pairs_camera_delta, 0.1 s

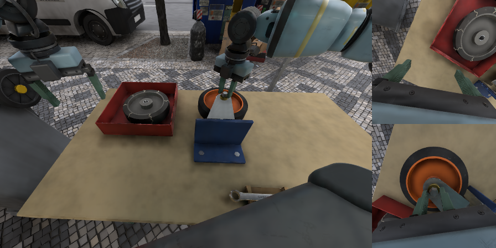R 150 -122 497, -1 65 76, 70 55 -46, 29. L -303 -74 367, -1 65 76, 96 -21 19, 110. Base. Camera 426, 0 -65 -76

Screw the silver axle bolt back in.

R: position x=+1 y=+0 z=+0 rotation rx=+0.0 ry=-17.5 rz=-21.2 | L: position x=+0 y=+0 z=+0 | base forward=+0 left=+0 turn_left=+0.0
